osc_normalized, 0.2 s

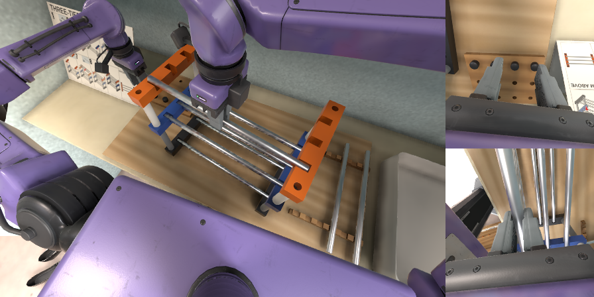R 312 102 330, 1 3 -100, 97 -24 0, 15. L 460 459 174, 0 0 -100, 23 97 0, 49. Base. Head 20 64. Camera 109 21 633, 41 15 -90, 34 -94 0

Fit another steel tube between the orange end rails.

[0.005, 0.004, -0.032, -0.032, 0.007, -0.004, 1.00, 0.000, 0.000, 0.000, 0.000, 0.000, 0.000, -0.04, 0.000, 0.000, 0.000, 0.000, 0.000]
